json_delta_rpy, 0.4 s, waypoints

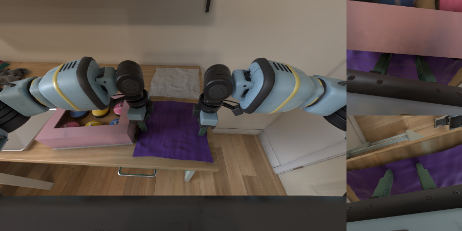R 451 -111 13, 1 1 -100, -100 8 0, 50. L 470 113 13, 0 -1 -100, 100 -6 0, 50. Base. Head 0 52. Camera 202 0 403, 62 0 -79, 0 -100 0

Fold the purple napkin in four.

{"right": {"position": {"x": 0.0, "y": 0.0, "z": -3.0}, "rotation": {"roll": 0.0, "pitch": 0.0, "yaw": 0.5}, "grip": 0.41}, "left": {"position": {"x": 0.1, "y": 0.0, "z": -2.6}, "rotation": {"roll": 0.0, "pitch": 0.5, "yaw": 0.0}, "grip": 0.40}, "base": {"forward": 0.0, "left": -0.2, "turn_left": 0.0}, "head": {"pan": -0.1, "tilt": 0.0}}
